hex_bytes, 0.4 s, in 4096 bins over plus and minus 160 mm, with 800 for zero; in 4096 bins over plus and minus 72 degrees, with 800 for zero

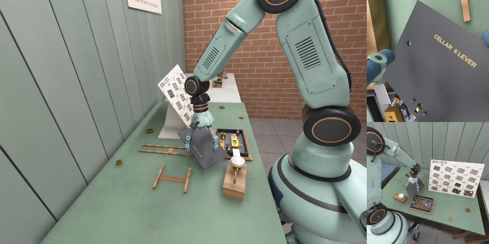R 72 430 556, 12 96 -25, -55 27 79, 126, tips 0 -53 151, 75 28 145, -75 28 145. Base. Camera 524, -3 49 87, 100 6 0

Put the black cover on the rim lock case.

41E81377E8328CDA5637B800800800800800800800800800800800800
